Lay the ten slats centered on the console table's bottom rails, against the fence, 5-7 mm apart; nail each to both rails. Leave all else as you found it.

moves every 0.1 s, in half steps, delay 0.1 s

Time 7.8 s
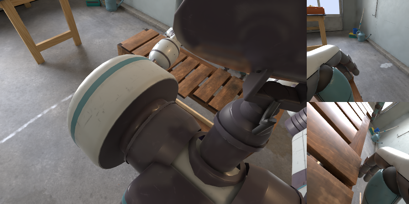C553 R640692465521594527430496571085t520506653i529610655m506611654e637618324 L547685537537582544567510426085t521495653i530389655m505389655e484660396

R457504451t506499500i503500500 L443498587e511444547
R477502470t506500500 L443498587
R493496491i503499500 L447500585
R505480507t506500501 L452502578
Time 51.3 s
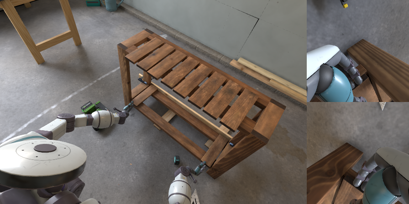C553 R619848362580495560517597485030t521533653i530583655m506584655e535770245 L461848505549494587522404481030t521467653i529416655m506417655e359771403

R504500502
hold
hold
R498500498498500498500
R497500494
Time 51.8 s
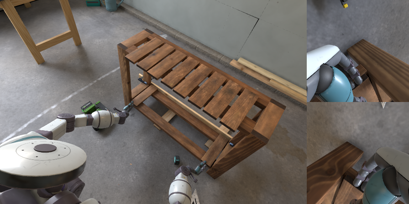C553 R620848363580495560517597485030t521533653i530583655m506583654e535770246 L461848505549494587522404481030t521467653i529416655m506417655e359771402

R503502490495500493500
R509500489491500489500
R508502497 Lm499492502
R508500503496500498500
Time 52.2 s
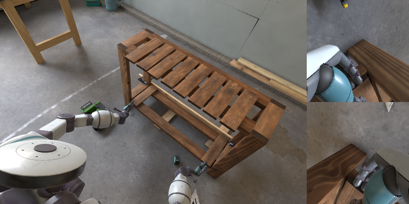C553 R621848361579494561522596481030t521533653i530583655m506583654e535770246 L461848505549494587522404481030t521467653i529416655m506417655e359771402

R509500507
R509500507
R506502505m500501501
hold
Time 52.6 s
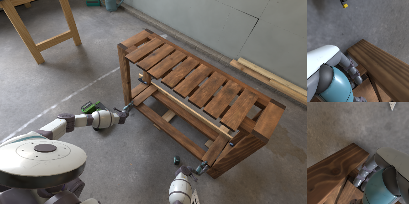C553 R622847362579494561523595480030t521533653i530583655m506582654e535770248 L461848505549494587522404481031t521467653i529416655m506416654e359771403

hold
Lm500493503
R502502502
R505500507
R507500511
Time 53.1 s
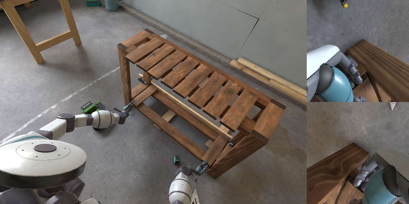C553 R623848362579494561523595480030t521533653i530583655m506583655e535770249 L461848505549494587522404481031t521467653i529416655m506416654e359771403

R505500509
R505500509
hold
hold
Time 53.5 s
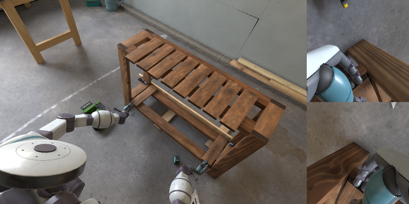C553 R624848363579494561522595479029t521533653i530583655m506582653e535770250 L461848505549494587522404481031t521467653i529416655m506416654e359771402

R496496498t500499500i500502500m500505502 L498498498t500502500i500499500m499492503
R487488489t500497500i500503500m500507502 L489492489t500503500i500498500m499490503
R471464471i500503500e516482445 L473464471
R458436456502500500500m500501500e525468416 L460432456m501502498
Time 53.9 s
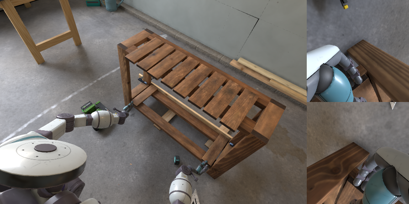C553 R622847362579494561522595480033t521532653i530584655m506586655e535770248 L460847504549494587522404480036t521469653i529415655m505409657e357771403

R456410455m500499499e527458408 L462406456498502498500m501506497
R461394468504498502500e530450419 L476392463496504496500
R470382483506494505500 L487382471497506494500m500503499
R477374494505494507500 L496374476495506493500
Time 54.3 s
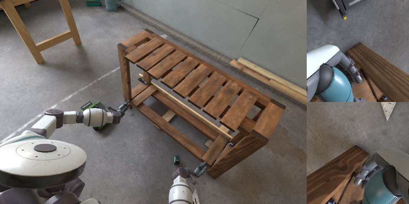C553 R613830354579495561521596481036t521530653i530586655m506587654e541761230 L453829495550495586521404482036t521470653i529414655m506412655e339763406

R480370498507494507500 L500372480495506493500m500501500
R482370500507494507500 L500372480495508493500
R480372498505492507500 L500370480495508493500
R480370500505492507500 L502370478495508493500e462432522
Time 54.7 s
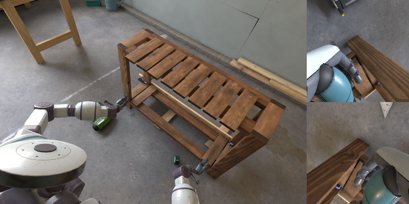C553 R608803353577496564516598486036t521530653i530586655m506586654e547748219 L452802489554496584515402486036t521470653i529414655m506413654e327750411

R480370498507494509500 L502370478495506493500e466432521
R480370500507494509500 L502372480493506493500
R480370500505492507500 L502372480493508493500
R480372498505492507500 L500370480495508493500
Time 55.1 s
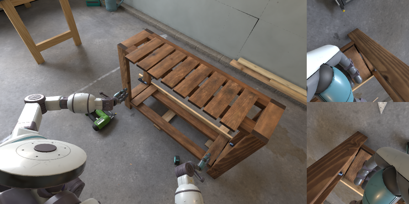C553 R604779352574498567511599490036t521530653i530586655m506586654e552735211 L452778485557497582511401489036t521470653i529414655m506414654e319736415

R482370498507494507500e514438477 L500370480495506493500
R480370498507494507500 L502370480493506493500
R480370500505492509500 L502372480493508493500
R482370500505492509500 L502372480495508493500
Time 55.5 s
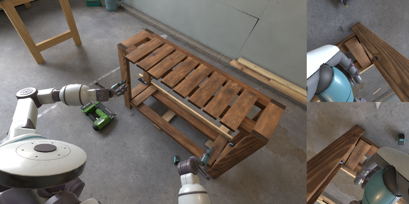C553 R598748352570499571506600496036t521530653i530586655m506586654e555722207 L453747480561499579505400495036t521470653i529414655m506414654e315724417

R486370503505494507500 L505372486495506493500
R493374507504496504500 L509374495495504493500
R502382516504496504500 L514382503496504496500
R512392521 L517392514e534470522
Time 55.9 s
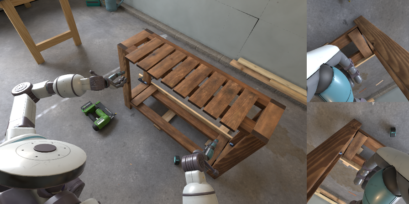C553 R595723352567500574501600499036t521530653i530586655m506586654e557713207 L453723476564499577501400498036t521470653i529414655m506414654e315715420

R520398524 L520398522
R522404524e517474548 L522406524
R514440518 L515442516
L506480505
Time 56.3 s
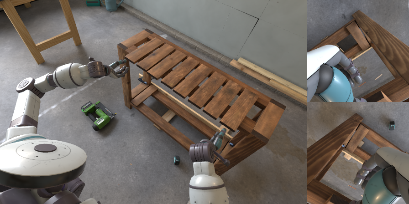C553 R597700357566501575499600500036t521530653i530586655m506586654e560709216 L457700479566500575500400500036t521470653i529414655m506414654e323710425

hold
hold
hold
hold
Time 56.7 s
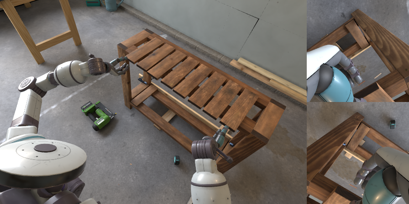C553 R599695358566500575500600500036t521530653i530586655m506586654e561708217 L459695481566499576499400500036t521470653i529414655m506414654e325710425

hold
L500502502
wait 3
R523500526t501503500i500497500m500497500 L524500523t500497500i500504500m500503500
R545498553t501504500i500495500m500495500 L546500547t500496500i500505500m500505500
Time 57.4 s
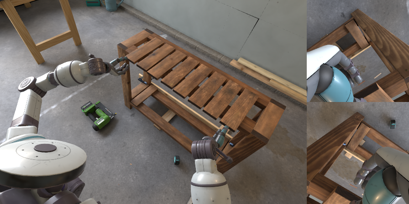C553 R599695358566500575500600500036t521530653i530586655m506586654e561708217 L459695481565499576499400499036t521470653i529414655m506414654e324710425

R555504568t500504500 L558504558t500496500i500505500m500505500
R550502561t500503500i500495500m500495500 L551500551500498500500t500496500i500505500m500505500
R531498535t500503500i500495500m500495500 L529496529t500497500i500505500m500505500
Rt500503500i500495500m500495500 L509498509t500497500i500505500m500505500
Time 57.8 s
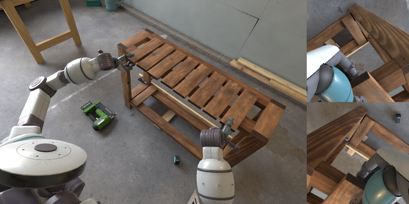C553 R610695372566501575500600500025t521534653i530580655m506580654e563710231 L470696493565500576500400500024t522465653i529421655m506420654e337712429

Rt500503500i500495500m500495500 L500496500t500496500i500506500m500505500
Rt500504500i500495500m500495500 Lt500496500i500501500m499500500
Rt500504500i500500499m500501500 Lt500496500m500499499
R500498500502500498500t500501500i500502500m500502500 L498496500502500498500t500496499i500506498m500503499
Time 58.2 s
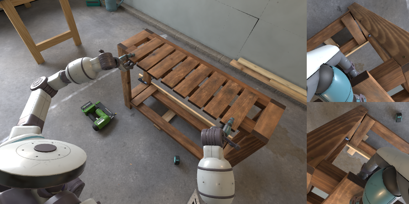C553 R610695372566500575500600500017t522538653i530575655m506575655e563710232 L470695493565500576500400500018t522461653i529424655m505423655e339712429

R495484493511500489500t501509497i500492497m500496498 L493484493511500489500t501486495i500515495m501508497
R489472487522500480500t502519494i499483495m500490497 L487472487522500480500t502476491i500522492m501512496
R482468480528500477500t503527489i499478492m500488495 L482470480528500477500t503472489i500521492
R477474474529500475500t503528489i499481493m500490496 L479474474529500475500t503471489i499519493m500508497
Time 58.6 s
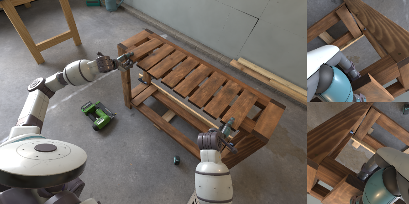C553 R609692370566489574507599508015t522540653i530574654m506575654e562712228 L469692492564489576492401492014t522461653i530427654m506426653e335714428

R466490460529500475500t503530489m501492497 L468492461529500475500i499517494
R453508447529500475500 L455508449529500475500
R442526436529500475500 L444526438528502477500i499518493
R437538431526500477500 L439538431528502477500
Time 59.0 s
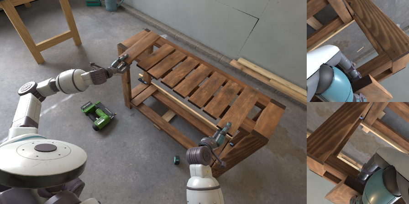C553 R602689362562464569524593527014t522539653i529573654m506573653e558716213 L462689484560463571476407472014t522462653i531428654m506427653e321718422

R439548431524498478500 L441550432524500478500
R444554438522498480500e464508420 L446556434522500480500
R447566444520500482500e468508438 L454566441520500482500e444512460
R449576449518500484500 L457576445520500484500
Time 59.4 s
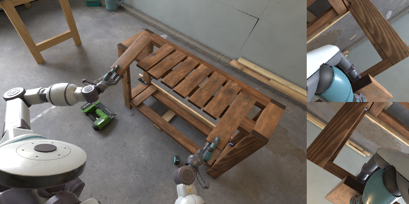C553 R587700346554442561538581544014t522539653i529573654m506573654e551718194 L448700467553441561461419456014t521461653i530428654m506427653e303720412

R452582453518500486500 L459584450518500486500
R456586455516500485500 L461586450516500485500
R456586455515502487500 L463586452514498485500
R456588457515502487500 L464588454513498487500
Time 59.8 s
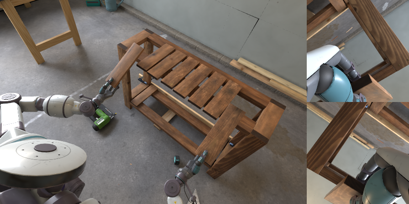C553 R578715337548432555545573552014t522539653i529573654m506573654e545721185 L440715456548431554454428448014t521461653i530428654m506427653e294724404

R456588459511500489500 L466588454511498489500e486538475
R458590462509500493500 L468590455509500493500e492536475
R459590468 L472590455e490536475
R462592474502502498500 L476594459e496540476
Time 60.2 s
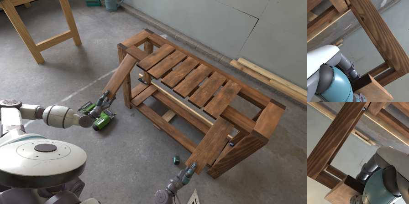C553 R568734327543425550549566557014t522539653i529573654m506574654e539728180 L433734446543424549450435443014t521461653i530428654m506427653e291731398

R472596483496502504500e484538502 L487596469496498504500
R481600494491500507500e485538507 L498598482491498507500t504470488m500506498
R493598509487500513500e487540511 L511598495485500513500
R504598521482500516500e490538515 L519596508482500516500
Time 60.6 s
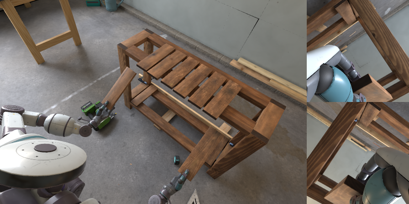C553 R562755324546428552547569555014t522539653i529573654m506574654e535736180 L430756439545427552452431445014t522461653i530428654m506427653e291739394

R511594527480500518500e494534518 L525594515480500518500
R513594529478500518500t502530488i501482494m500493498e496534524 L528592517478500518500
R517590534480500516500e497536528 L532590521480500516500
R522588538482500514500e499538534 L535588528484500515500
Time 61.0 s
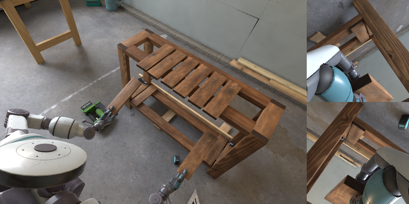C553 R564780330555445563536583542014t522539653i530573654m506574654e534745184 L436780442554444563463417458014t522461653i530428654m505426653e295747392

R532584543487500511500 L539584536487500513500
R539580548491500509500 L542580542489500509500
R545576553493500505500 L547574551493500505500
R547574555496500504500 L549574553496500504500
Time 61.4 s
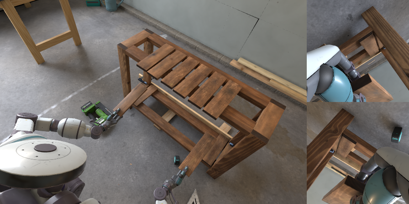C553 R571797339559454567530589535014t521539653i531573654m506574654e532755193 L444797450558454567470411465014t522461653i529428654m505426653e304757392

R549572557496500504500 L549574555496500504500
R549572555496500504500 L549572555496500504500e568542505
R549570555496500504500 L549572553498500504500e568538505
R549572555496500504500 L549572553498500504500
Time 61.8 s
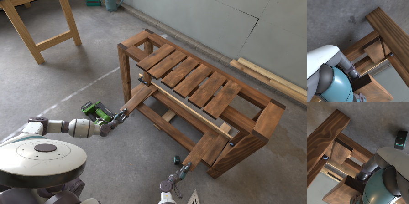C553 R582815353560459568527591531014t521540653i531573654m506574654e530766207 L456816463560458569473409469014t522461653i529428654m505426653e317768392

R549572557496500504500e494534578 L549572555496500504500
R549572555496500504500 L549572555496500504500
R549570555496500504500 L547572553496500504500
R547568553496500504500 L545568551496500504500
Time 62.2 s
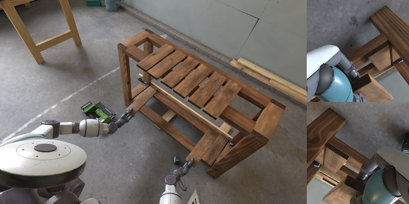C553 R593832365561463570525593528014t521540653i531573654m506574654e528774223 L467832475561462570475408471014t522461653i529428654m505426653e334776392

R542556546496500504500 L540556546496500504500
R536546538 L534546542496500504500
R533542535498502504500 L530540539
R531540535498502504500 L531538535498500502500
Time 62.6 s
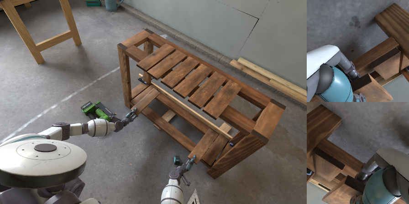C553 R601844375562466571522594526014t521540653i531573654m506575654e525780240 L475844485562465570477406474014t522461653i529428654m505426653e351781391

R520524522498500502500 L520526522
R507506507
L498496502500498500500
hold
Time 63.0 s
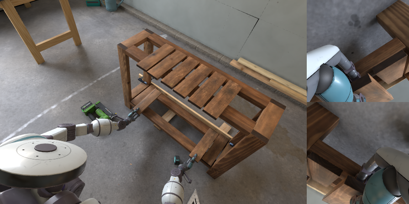C553 R605849379562468571521595524014t521539653i531573654m506575654e523781249 L479849489562467571478406475014t522461653i529428654m505426653e360783390

Rt504530488
hold
L502496498502500498500
R500496500
R502492500 L500498500
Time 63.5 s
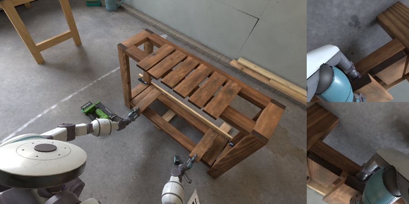C553 R605849379563468571521595524014t522540653i531573654m506574654e523781249 L479849489562467571479405475014t522461653i529428654m505426653e360783390

hold
R500496500502500498500
L500496498502500498500
hold
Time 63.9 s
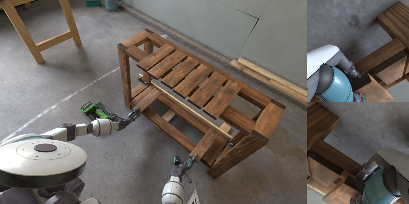C553 R605848379562468571521595524014t522540653i531573654m506574654e524781249 L479849489562467571479405475014t522461653i529428654m505427653e360783390

R500500500500502500500 L500500500500500500500
R496516496491502511500 L500508500494500503500
R495530493486502519500 L498514498487498507500
R496524496 L498516496485498511500
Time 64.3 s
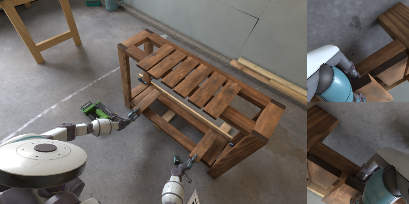C553 R605851379564473572517596521014t522540653i531573655m506575655e524780249 L478851489562470572480405478014t522461653i529428654m505426653e360783391

R498514502 L500516496487498509500
R498508502500498500500 L500516500493500505500
L502514500
hold
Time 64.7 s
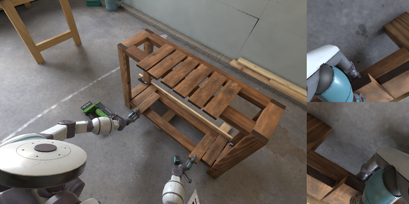C553 R604855379565479573512598517014t522540653i531573654m506575655e525779250 L478855488563481575487402487014t522461653i529428654m505426653e360779395

hold
Lt503469488m501505499
hold
hold
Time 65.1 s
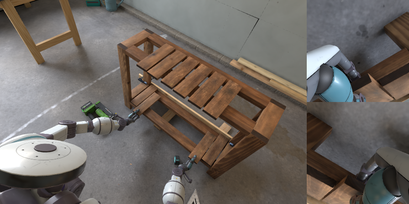C553 R604855379565480573512598517014t522540653i531573655m506574655e526779250 L478856488563481575487402487014t522461653i529428654m506426653e361780394

hold
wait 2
L498500498500500500500t502479493i500512496m500504499
Lt500495499i500503499m500501500
L500500500t500501500i500499500m500499500
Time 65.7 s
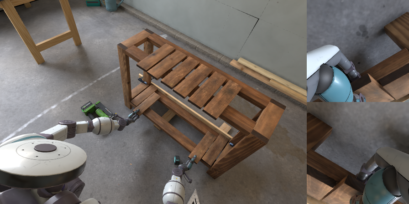C553 R604855379565480573512598517014t522540653i531573655m506574655e526779249 L478856488563482575487402487014t521461653i530428654m506426654e361779395

hold
Li500499500m500499500
Lt500500499i500499500m500499500
Lt500503500i500496500m500496500
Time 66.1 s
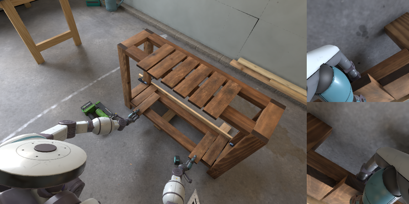C553 R604855379565480573512598517014t522540653i531573655m506574655e526779250 L478856488563482575487402487018t521464653i530426655m506425654e361779394

Lt500506500i500491500m500492500
hold
Lt500502500i500495500
Lt500499500i500499500
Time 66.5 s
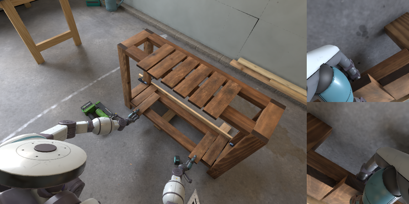C553 R604855379565480573512598517014t522540653i531573655m506574655e526779250 L478856488563481575487402487032t521469653i530417655m506417654e361780394

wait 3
L495498493
L477498474
L458500456
L449500443
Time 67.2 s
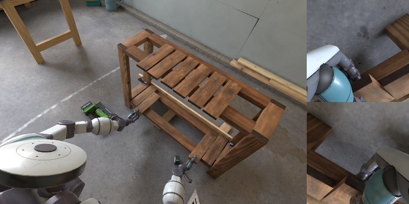C553 R604855379565480573512598517014t522540653i531573655m506574655e526779249 L476856486563481575487402487031t521468653i530417655m506417654e357779394

L453492449500496502500
L467478473495486508500
L480464496488478515500
L485458505486474519500
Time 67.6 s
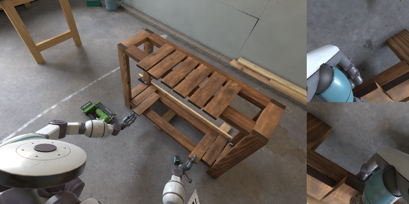C553 R604855379565480573512598517014t522540653i531573655m506575655e526779250 L467855476562483577489401488031t521468653i530417655m506416654e345777394

L487464505486478517500
L494482503491488509500
L498494504498494504500
hold
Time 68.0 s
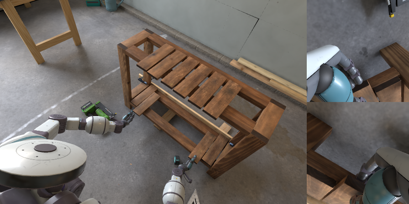C553 R604855379565480573512598517014t522540653i531573655m506575655e526779249 L463848477549498587502400497031t521468653i530417655m506416654e345771400

hold
R500500500
hold
L502498502
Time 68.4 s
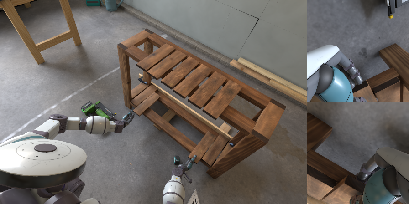C553 R604855379565480573512598517014t522540653i531573654m506574655e526779250 L463848477548499587503400497031t521468653i530417655m506416654e345772400

hold
Rt505530489i498482493 L500498500
hold
hold
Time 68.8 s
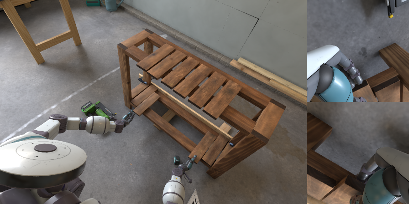C553 R604855379565480573512598517014t522540653i530573654m506574655e526779250 L463848477548498587503400497031t521468653i530417655m506416654e346772400

L500502516505500507500
L501504528511500513500
L504504524509500511500e523496508
L507502513
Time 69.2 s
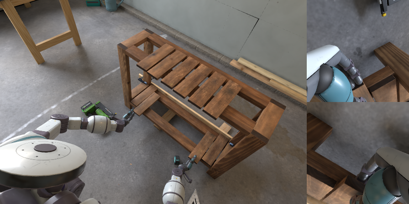C553 R604855379565480573512598517014t522539653i529573654m506574654e526779250 L463848480549497587507401493031t521468653i530417655m506416654e348772401

L515500516
L520500520
L522500524
L523500526
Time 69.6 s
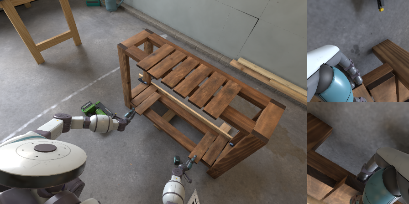C553 R604855379565480573512598517014t522539653i529573654m506574654e526779250 L467848485549497587509401491031t521468653i530417655m506417654e352771402

L523500526m499500500
L522500524
L513500515
Lm500499501
